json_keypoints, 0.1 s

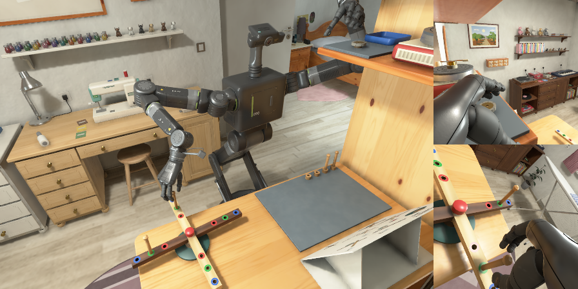R 238 -557 149, -3 -4 -100, 54 -84 2, 40, tips 15 19 124, 24 73 125, 6 75 125, -10 41 61, -22 40 55. L 331 113 680, 14 -74 -65, -88 21 -43, 96, tips 15 12 123, 21 -106 124, 4 -106 125, -13 -107 122, -28 -104 102. Base. Camera 968 -710 848, -75 37 -55, 48 88 -7
{"right": {"points": [241.5, -551.4, 269.0, 221.5, -531.5, 148.6, 253.7, -582.0, 149.8], "thumb": [14.6, 19.3, 124.2], "index": [23.9, 73.4, 125.4], "middle": [6.4, 75.0, 125.1], "ring": [-9.9, 41.4, 61.1], "little": [-22.0, 40.1, 54.8]}, "left": {"points": [313.5, 201.9, 758.5, 279.9, 124.7, 655.2, 381.8, 100.8, 705.0], "thumb": [15.1, 12.0, 123.1], "index": [21.1, -105.7, 124.2], "middle": [4.0, -106.2, 125.3], "ring": [-12.5, -106.9, 121.5], "little": [-28.1, -104.4, 102.2]}, "base": [0.0, 0.0, 0.000]}

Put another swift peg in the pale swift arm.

{"right": {"points": [241.2, -551.6, 297.0, 220.5, -530.2, 176.6, 254.1, -583.4, 177.8], "thumb": [15.4, 17.8, 124.3], "index": [23.6, 74.9, 125.0], "middle": [6.2, 75.4, 125.3], "ring": [-9.9, 41.0, 62.7], "little": [-20.7, 38.1, 57.8]}, "left": {"points": [313.5, 202.3, 758.4, 279.8, 125.0, 655.2, 381.8, 101.1, 705.0]}, "base": [-0.2, -0.2, 0.000]}
